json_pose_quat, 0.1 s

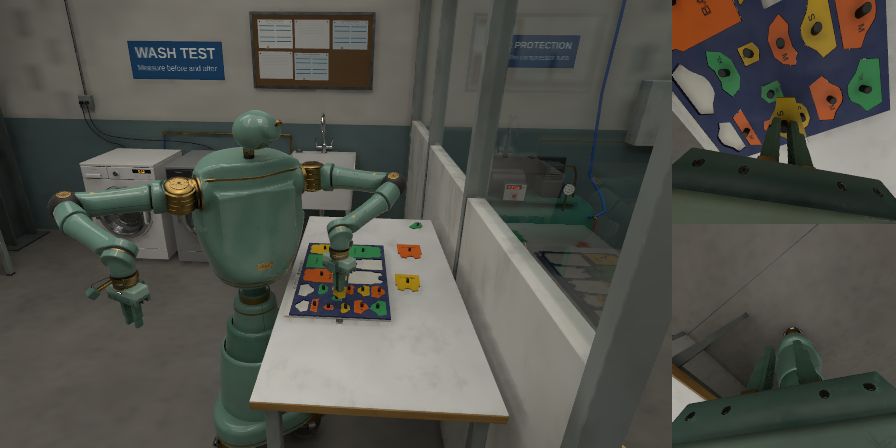R 300 -446 124, 0 0 -100, -83 -56 0, 26. L 356 188 75, 0 0 -100, 93 36 0, 11. Base. Camera 1409 -444 827, -80 47 -39, 50 86 1
{"right": {"position": [0.300, -0.446, 0.124], "rotation": [0.000, 0.884, -0.467, -0.001], "gripper": 0.026}, "left": {"position": [0.356, 0.188, 0.075], "rotation": [0.001, 0.564, 0.826, 0.000], "gripper": 0.011}, "base": [0.000, 0.000, 0.000]}

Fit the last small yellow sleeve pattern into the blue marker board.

{"right": {"position": [0.299, -0.446, 0.124]}, "left": {"position": [0.327, 0.129, 0.071], "rotation": [0.004, 0.549, 0.835, -0.006], "gripper": 0.000}}
